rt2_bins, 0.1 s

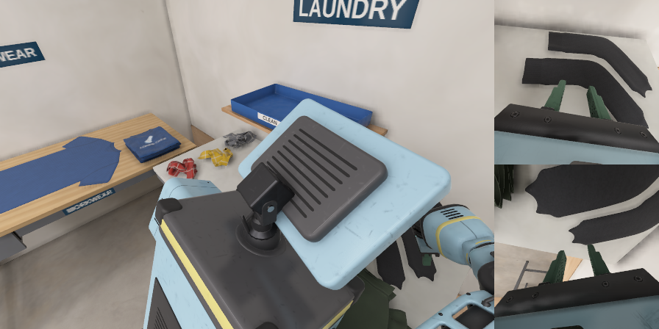R 627 -192 112, 20 -23 -95, 80 60 2, 41. L 621 29 94, 69 -14 -71, -19 -98 1, 41. Base. Camera -89 -225 860, 47 66 -59, 79 -61 -6

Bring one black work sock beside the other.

0 128 128 127 127 129 128 159 128 128 128 128 128 128 159 128 128 128
